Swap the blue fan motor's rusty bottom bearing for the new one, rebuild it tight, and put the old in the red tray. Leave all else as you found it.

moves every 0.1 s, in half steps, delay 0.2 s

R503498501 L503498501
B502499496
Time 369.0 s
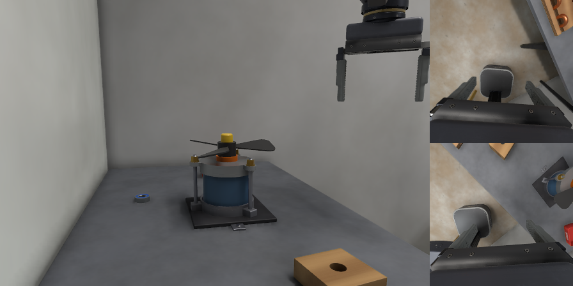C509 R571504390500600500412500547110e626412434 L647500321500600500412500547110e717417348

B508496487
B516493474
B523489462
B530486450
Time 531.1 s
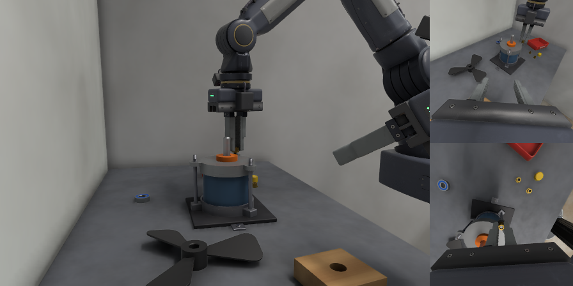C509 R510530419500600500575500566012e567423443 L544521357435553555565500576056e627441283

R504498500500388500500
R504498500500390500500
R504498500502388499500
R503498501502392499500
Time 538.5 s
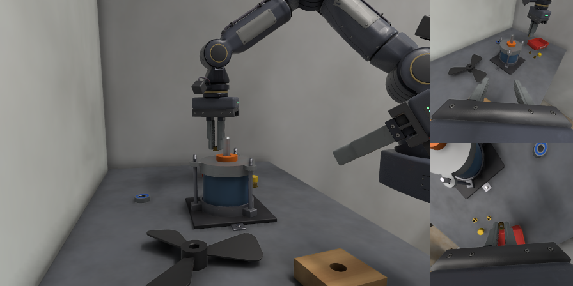C509 R499539449500600500414500550012e559435463 L544521357435553555565500576056e627441283

R504558500500560500500
R502538499501540502500
R502522499501524502500
R502514499500516500500
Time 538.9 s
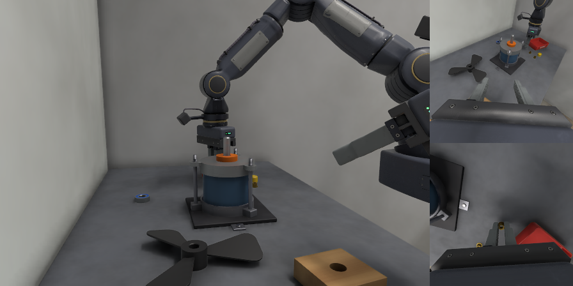C509 R499555450501600500450500587012e553441460 L544521357435553555565500576056e627441283

hold
hold
hold
R503498501500500500512
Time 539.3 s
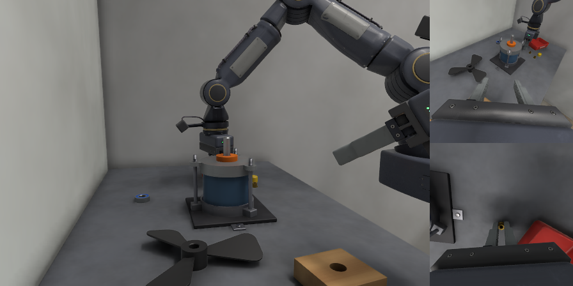C509 R499558449501600500459500591012e552442460 L544521357435553555565500576056e627441283

hold
R502498499
hold
hold
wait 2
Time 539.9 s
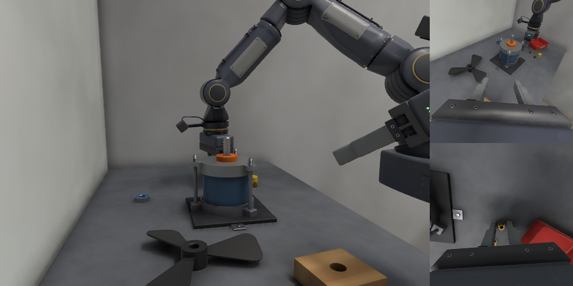C509 R499558449501600500459500591024e552442460 L544521357435553555565500576056e627441283

hold
R502470499499498503528
R502438499498498505500
R499412498497496508500
R492402493496494511500
R463426471492494512500
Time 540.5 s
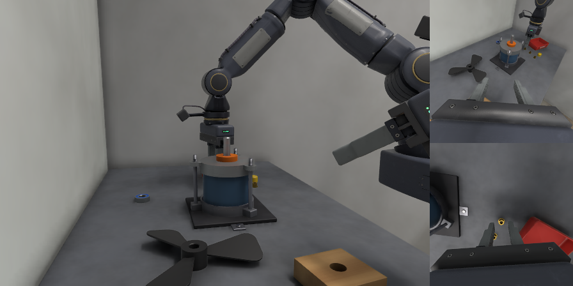C509 R499546449497600499457500590044e558435461 L544521357435553555565500576056e627441283

R433458449492492512500
R416486435494492511500
R412494432494494511500
R412498432492494512500
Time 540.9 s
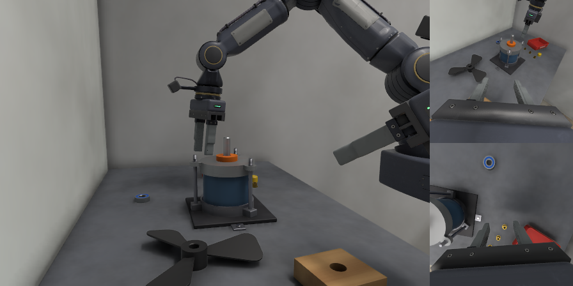C509 R486536440488599493452500588052e557435458 L544521357435553555565500576056e627441283

R414500436493494514500
R420516439493492514500
R435532448493492514500
R459542468494494511500
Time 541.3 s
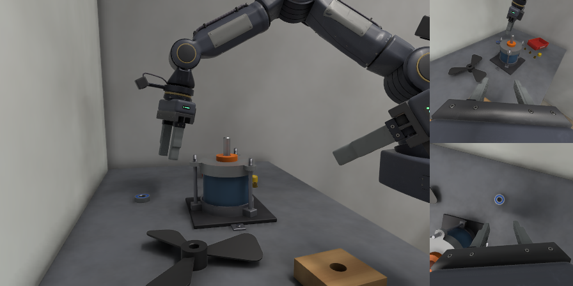C509 R467537425480597487448501585052e547445452 L544521357435553555565500576056e627441283

R484542488497496508500
R497536499498498505500
R503528501
R503514501499500503500
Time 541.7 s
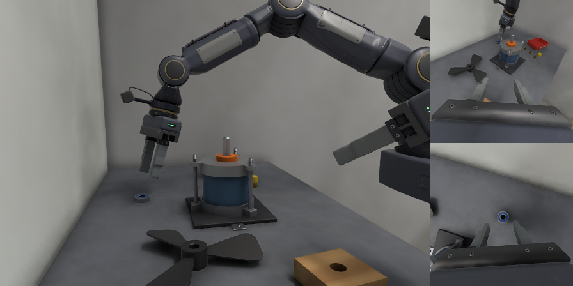C509 R462546421475596484445500584052e542452450 L544521357435553555565500576056e627441283

R502504499
hold
hold
R496510500
R488524499
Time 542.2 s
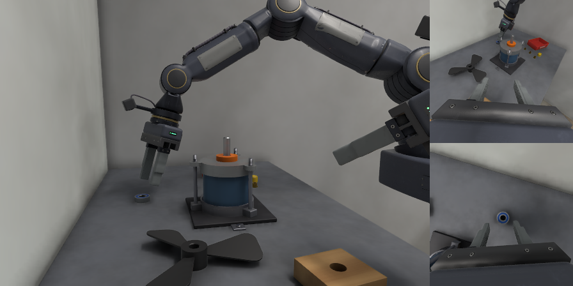C509 R462548421474595483445500584052e542453451 L544521357435553555565500576056e627441283

R488530497
R490522498
R495516498
R497512497
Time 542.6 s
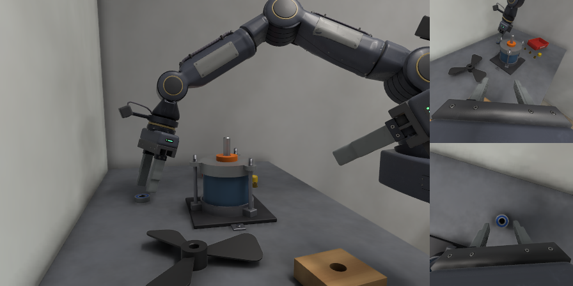C509 R459553420475595483445500583052e539458449 L544521357435553555565500576056e627441283

R498512496
R499512498
R499506498
hold
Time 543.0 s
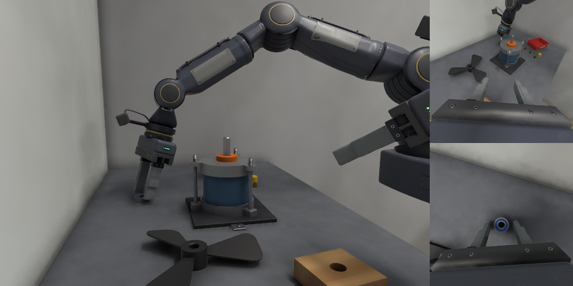C509 R458557420474595483445500583052e538461449 L544521357435553555565500576056e627441283

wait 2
R503498501500500500460
R503498501500500500460
R502498499500500500460
hold
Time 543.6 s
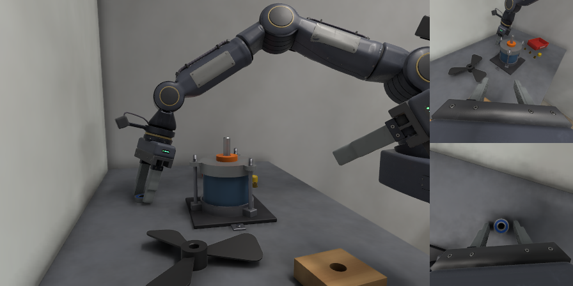C509 R458557420475595483445500584052e538461449 L544521357435553555565500576056e627441283

hold
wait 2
R503498501500500500460
R503498501500500500467
hold
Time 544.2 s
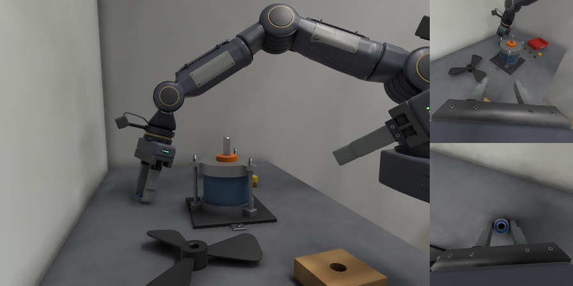C509 R458557420475595483445500584033e538461448 L544521357435553555565500576056e627441283

hold
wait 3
R502470499
R502440499500502500500
R502414499500504500500e520460506
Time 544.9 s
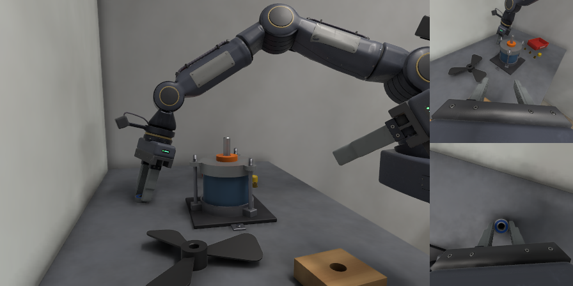C509 R458556420475595483445500584032e538460449 L544521357435553555565500576056e627441283

R503404501500506500500
R501396502500506500500
R504394498500506500500
R517400494500506500500
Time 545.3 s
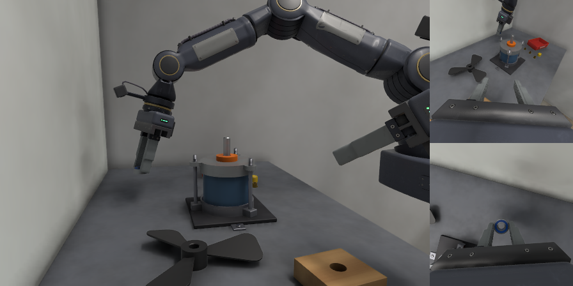C509 R458535420474595484448500586032e543450449 L544521357435553555565500576056e627441283

R533410492500506500500
R562434483500508500500
R587466479500508500500
R598484474500508500500
